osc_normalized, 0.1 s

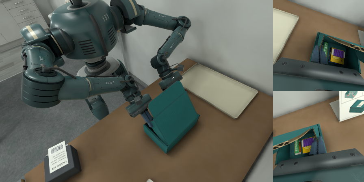R 482 -32 911, 72 -1 -69, -5 -100 -3, 2. L 480 173 910, 73 0 -69, 4 -100 4, 2. Base. Camera 703 -227 1459, -56 37 -74, 64 76 -11

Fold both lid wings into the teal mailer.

[-0.013, -0.001, -0.015, -0.005, -0.048, 0.007, 1.00, -0.012, 0.001, -0.018, 0.003, -0.040, -0.005, 0.99, 0.000, 0.000, 0.000]
